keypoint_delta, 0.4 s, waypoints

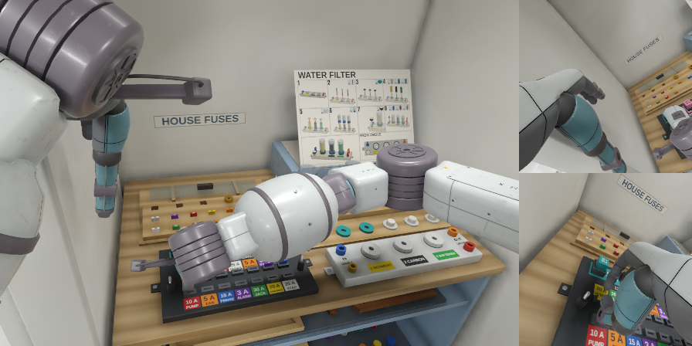R -117 606 550, -7 99 13, -11 -13 99, 3, tips 24 41 133, 28 73 135, 9 55 81. L -191 240 400, -19 96 18, 34 24 -91, 119, tips 22 14 152, 30 -130 154, 6 -130 154. Base. Camera 650, 4 52 85, 100 -7 0

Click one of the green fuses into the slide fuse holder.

R482468549501500496500498508t501497501i499505500m500499511 L500500501 B499500500
